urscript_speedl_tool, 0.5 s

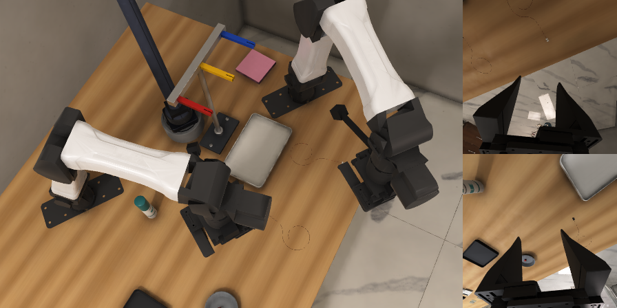R -137 878 268, -2 100 -1, 87 2 49, 75. L 166 871 341, 0 100 -1, 91 0 40, 68. Camera 1785, -11 91 40, 99 12 0

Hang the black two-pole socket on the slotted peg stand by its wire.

speedl(in_tool([-0.023, -0.081, 0.002, 0.00, 0.01, 0.21]), a=5) # right
rq_move(0) # right
speedl(in_tool([0.004, -0.036, 0.010, 0.00, 0.00, 0.66]), a=5) # left
rq_move(122) # left
